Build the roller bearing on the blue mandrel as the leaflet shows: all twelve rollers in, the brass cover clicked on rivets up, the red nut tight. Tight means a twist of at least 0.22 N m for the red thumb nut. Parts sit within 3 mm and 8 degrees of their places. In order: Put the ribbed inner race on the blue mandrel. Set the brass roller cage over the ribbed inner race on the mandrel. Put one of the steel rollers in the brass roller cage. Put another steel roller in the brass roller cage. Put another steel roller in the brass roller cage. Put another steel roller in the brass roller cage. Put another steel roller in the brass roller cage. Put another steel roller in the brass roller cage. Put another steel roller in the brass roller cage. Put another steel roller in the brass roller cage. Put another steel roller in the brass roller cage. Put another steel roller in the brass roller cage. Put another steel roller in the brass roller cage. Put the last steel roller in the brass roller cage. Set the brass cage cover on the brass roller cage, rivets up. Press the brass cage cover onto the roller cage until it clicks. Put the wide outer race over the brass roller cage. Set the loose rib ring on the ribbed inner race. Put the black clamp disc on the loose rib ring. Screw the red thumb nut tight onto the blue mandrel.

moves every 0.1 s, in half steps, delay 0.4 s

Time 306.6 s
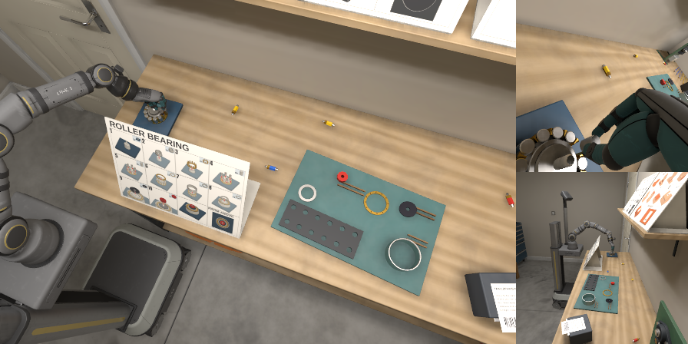C569 R406730397500600500600500500004t513527604i513549605m506537554e334661334

R502518499
hold
hold
hold
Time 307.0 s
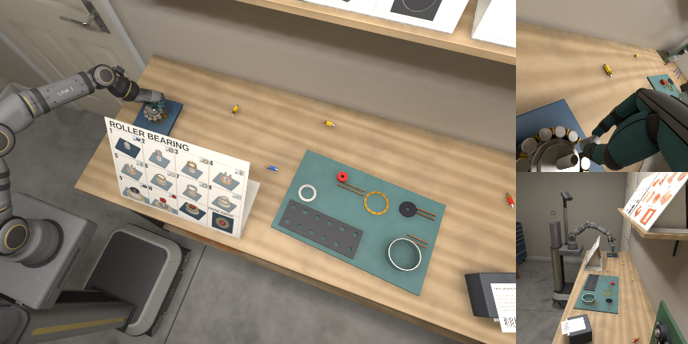C569 R406732397501600500600499500004t513527604i513549605m506537554e334662335

R500500500
R500500500
hold
Rt500505499i500496499
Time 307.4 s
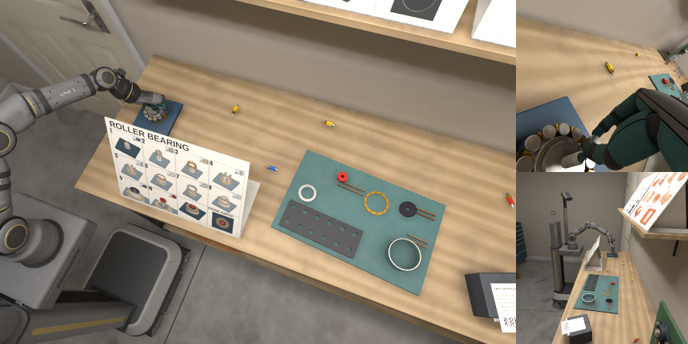C569 R406734397501600500600499500004t513527604i513549605m506537554e334662336

Rt500502500i500499500
R502498499t500499500i500501500
R502496499i500501500
R502492499t500498500i500502500
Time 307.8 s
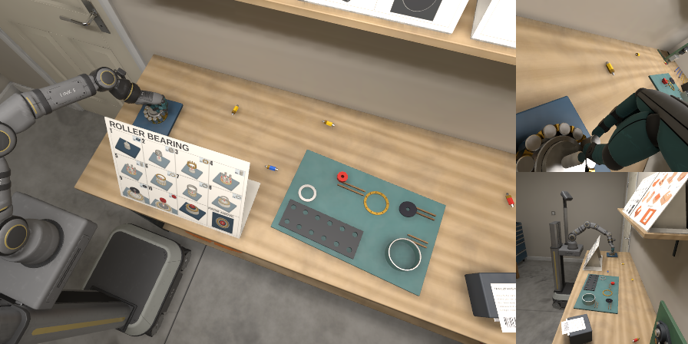C569 R406734397501600500600499500004t513527604i513549605m506537554e334662336

R500476500t500497500i500502500
R500456500t500496500i500505500m500500502
R500444500m500499504
R500442500m500500504
